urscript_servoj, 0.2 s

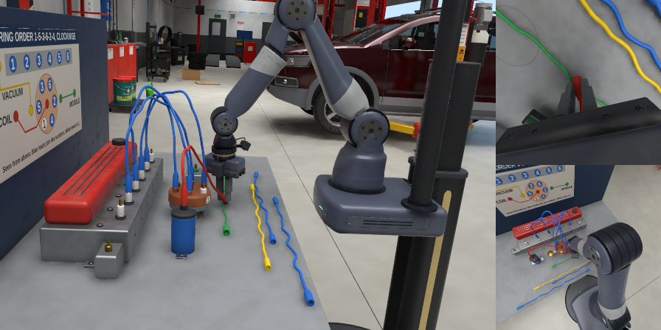R joints -1 42 103 -7 38 -54, 437 -11 846, -5 -7 -100, -87 49 1, 14. Torso joints 518. Base. Camera 456 1227 1293, -6 -96 -27, -100 5 6
servoj([-0.0133, 0.7363, 1.8023, -0.1168, 0.6583, -0.9493])
rq_move(224)
set_torso([0.518])
set_base([0.000, 0.000, 0.0000])

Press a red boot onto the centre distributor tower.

servoj([-0.0146, 0.7235, 1.8050, -0.1154, 0.6686, -0.9498])
rq_move(254)
set_base([0.000, 0.000, -0.0001])
